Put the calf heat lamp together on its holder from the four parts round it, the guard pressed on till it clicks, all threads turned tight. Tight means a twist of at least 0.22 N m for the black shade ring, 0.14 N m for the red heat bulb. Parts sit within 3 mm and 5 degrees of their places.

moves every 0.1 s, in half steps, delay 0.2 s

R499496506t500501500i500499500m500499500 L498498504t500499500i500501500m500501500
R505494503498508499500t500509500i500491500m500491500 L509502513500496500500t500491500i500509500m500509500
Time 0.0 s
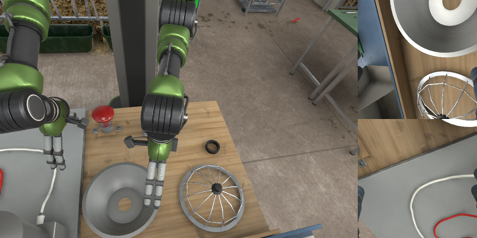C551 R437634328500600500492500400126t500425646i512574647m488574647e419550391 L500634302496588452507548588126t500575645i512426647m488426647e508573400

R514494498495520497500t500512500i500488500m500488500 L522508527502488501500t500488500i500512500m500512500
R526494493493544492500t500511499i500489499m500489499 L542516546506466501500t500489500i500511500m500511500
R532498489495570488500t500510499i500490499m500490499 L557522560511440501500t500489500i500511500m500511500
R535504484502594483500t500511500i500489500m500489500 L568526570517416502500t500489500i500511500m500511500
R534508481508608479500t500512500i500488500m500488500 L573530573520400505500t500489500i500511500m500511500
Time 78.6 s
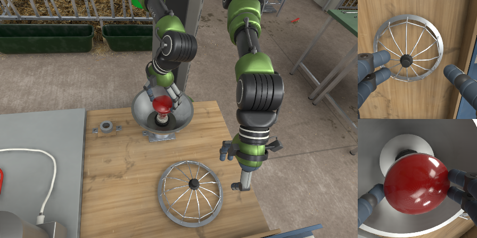C551 R503634372515598489580482443072t500454645i512544646m488543647e476555446 L549623306499600500512500401063t500541645i512460647m488460647e552553410

R503498505502652501500
R503500503502652499500
R503500503502652499500
R502500501501654496500
R502498501501654498500
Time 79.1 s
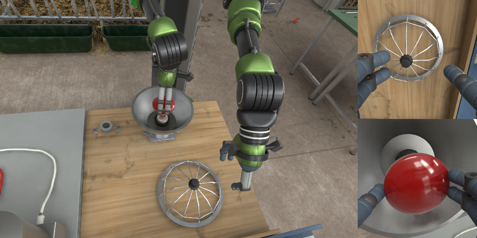C551 R503635373495598482479482404072t500454645i512543646m488543647e473554444 L550623306499600500512500401063t500541645i512460647m488460647e552553410

R502498501501654496500
R501500498501654496500
R501500498499650496500
R500500500499632498500
R498498499499612498500
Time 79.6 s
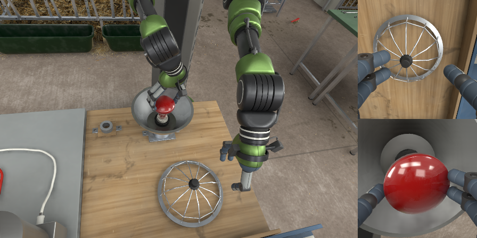C551 R504635372483598494409482462072t500454645i512543646m488543647e470559449 L550623306499600500512500401063t500541645i512460647m488460647e552553410

R498498499499596498500
R498500499499588498500
R496500499496586499500
R496500499496580499500
R496500501496558499500
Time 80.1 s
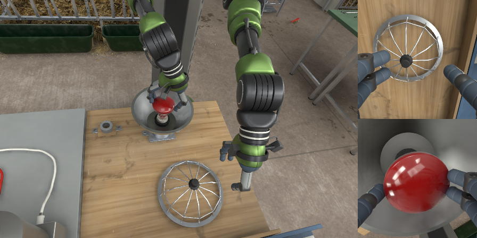C551 R504635372483598508408481534071t500455645i512543646m488543647e468564455 L550623306499600500512500401063t500541645i512460647m488460647e552553410

R495502503498534499500
hold
hold
R494502500498502499500
hold
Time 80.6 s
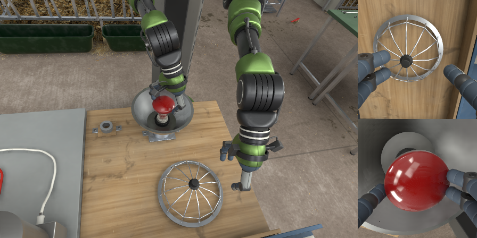C551 R504634372486598512422482560069t500456645i512542646m488542647e468566457 L550623306499600500512500401063t500541645i512460647m488460647e552553410

Rt500504500i500498500m500498500 Lt500495501i500505500m500505500
R493500502t500499500i500499500m500499500
R493486502t500498500i500502500m500502500 Li500505500m500505499
R495466503t500498500i500503500m500503500 Lt500497499
R487444503498502499500t500498500i500505500m500505500 Lt500499500i500501500m500501500
R469428506500506500500t500494500i500508500m500509500 Li500501500
R437422510500512500500t500493500i500508500m500509500
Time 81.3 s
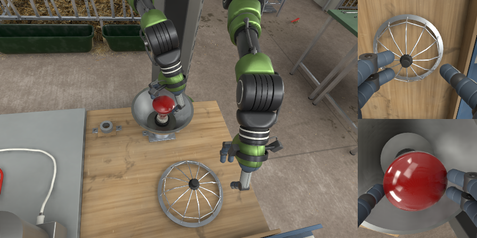C551 R504633372486598511423482561074t500452645i512543646m488543647e468566458 L549623306499600500512500401053t500536646i512465647m488466646e552553410

R400422516500518500500t500495500
R368428520500524500500
R350434523500528500500
R342440523500530500500
R340442524502532501500
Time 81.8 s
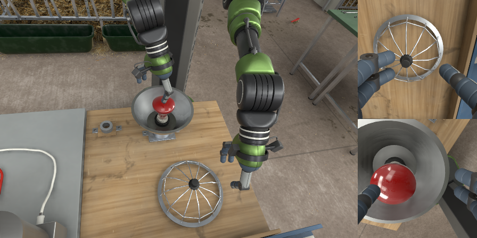C551 R487617374488599512430483569090t500446645i512552646m488553647e460571464 L549623306499600500512501401052t500535646i512466647m488465647e552553410

R340446522501532502500
R344450523501532502500
R362456520499530502500
R389466517500524500500
R425478515500516500500
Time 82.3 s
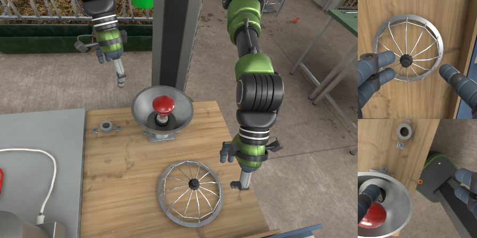C551 R459607378491598515445483581090t500446645i512552646m488553647e451574467 L549623306499600500512500401052t500535646i512466647m488465647e552553410

R460488510
R484494506501504502500
hold
hold
R499498502500500500500
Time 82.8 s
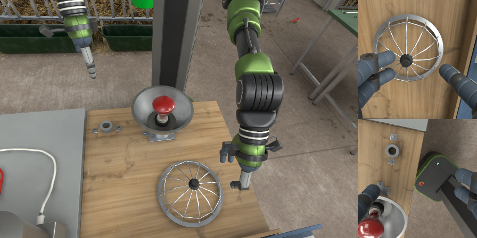C551 R443602380492598516455483587090t500446645i512552646m488553647e446574468 L549623306499600500512500401052t500535646i512466647m488465647e552553410

L495498505
L479498509500504500500
L457502513500506500500
L429506518499512498500
L411512521499514498500
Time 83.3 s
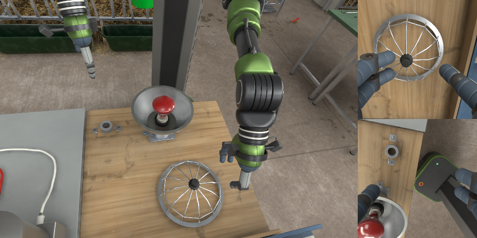C551 R444602380492598516455482587090t500446645i512552646m488553647e446574468 L548623307499600500511501401052t500535646i512466647m488465647e551554410

L413520522499514498500
L433524519500510500500
L461518514500506500500
L481508507
hold
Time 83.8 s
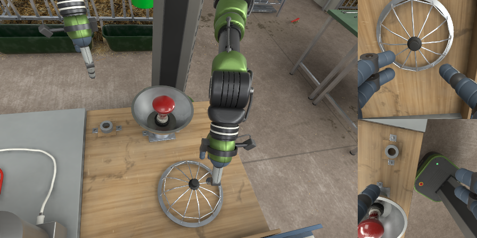C551 R443602380492598516455482587090t500446645i512552646m488553647e446574468 L534626310501600500503500400052t500535646i512466647m488465647e546555412

hold
hold
hold
R499504504 L499502504
R499516502e499516496 L499514504e500510494
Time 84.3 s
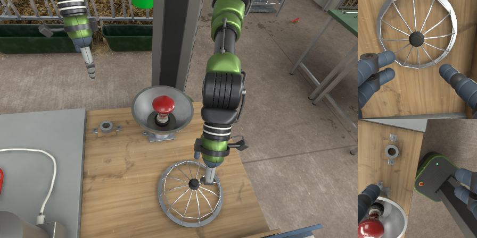C551 R444602380492598516455482587090t500446645i512552646m488553647e446574468 L532628310500600500502500400052t500535646i512466647m488465647e545555412

R499534502e499534496 L499534504e500528494
R499552502e499550498 L501552502e500542492
R499564502e500556500 L501564502e499546489
R499564502e500556500 L501562502e498546491
R499560502e501554498 L499558504e498546491
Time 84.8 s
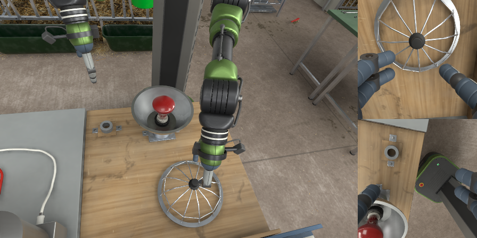C551 R443608380492598516455482587090t500446645i512552646m488553647e446578468 L531634310500600500502500400052t500535646i512466647m488465647e545559412

R499552504e499552496 L499550502e500548494
R499540504e500552494 L499538504e499552498
R499524504e500536492 Le501538498
hold
hold
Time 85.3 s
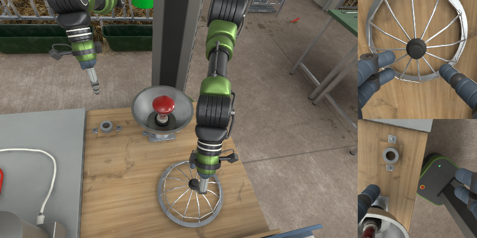C551 R443620380492598516455482587090t500446645i512552646m488553647e446589468 L531645310500600500502500400052t500535646i512466647m488465647e545570412

L501500504
hold
hold
L501500502t500499500i500501500m500501500
L503512503t500490500i500510500m500509500
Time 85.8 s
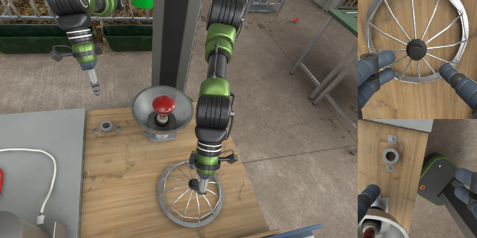C551 R443620380492598516455482587090t500446645i512552646m488553647e446592468 L531646310500600500502500400052t500535646i512466647m488465647e545573412

L505528504t500496499i500503499m500502499
L505542505t500489497i500509498m500509498
L503550505t500494500i500505500m500505500
L501546502t500496501i500504501
L501538502499500502500t500499501i500503501m500503501
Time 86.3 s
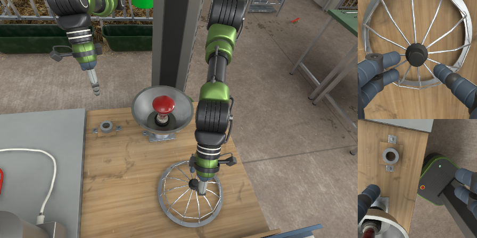C551 R443620380492598516455482587090t500446645i512552646m488553647e446592468 L532651310500600500502500400036t500526644i512473646m488473646e545572411

L501524504t500495498i500504499m500504499
Lt500485495i500511497m500511497
Lt500501500i500501500m500501500
Li500497501
Lt500509503m500496502
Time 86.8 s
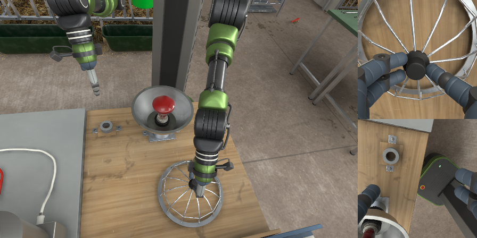C551 R443620380492598516455482587090t500446645i512552646m488553647e446592468 L532657310500600500502500400017t500516643i512482645m488481645e545567407

Lt500503502m500498501
Lt500501500
hold
L501494504
hold
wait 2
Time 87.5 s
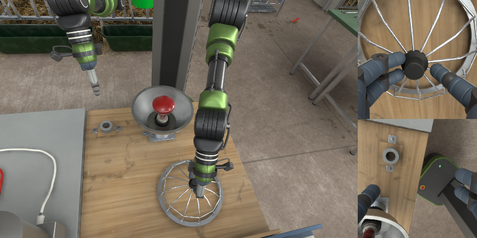C551 R443620380492598516455482587090t500446645i512552646m488553647e446592468 L532657310500600500502500400029t500524645i512477646m488477647e545567407

hold
Lt500493500i500508500m500509500
Lt500499500i500501500m500502499
Lt500491497i500507498m500508497
Lt500496500i500505500m500501500
Lt500497501i500504501m500499501
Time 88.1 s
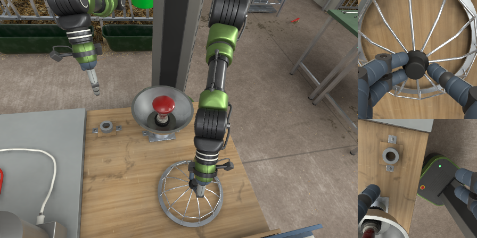C551 R443620380492598516455482587090t500446645i512552646m488553647e446592468 L532657310500600500502500400021t500520644i512481646m488482646e545568407

Lt500504502i500500501
Lt500494498i500505498m500506498
Lt500487494i500510495m500512496
L499484504t500491496i500506497m500507497
L499460504t500491496i500507497m500507497
L499424504t500489496i500508497m500509497
